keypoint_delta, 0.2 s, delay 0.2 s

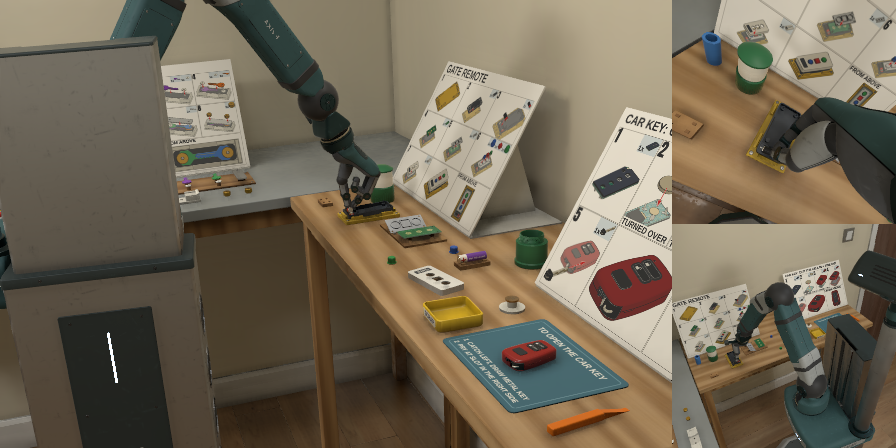R -1 478 1524, -28 95 13, 95 26 17, 0, tips 17 42 123, 17 51 124, 6 44 63. Base. Camera 514, -2 32 95, 100 7 0

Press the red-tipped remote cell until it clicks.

R498498499498499499506501501t498500501i499504501m500499511 B500500500
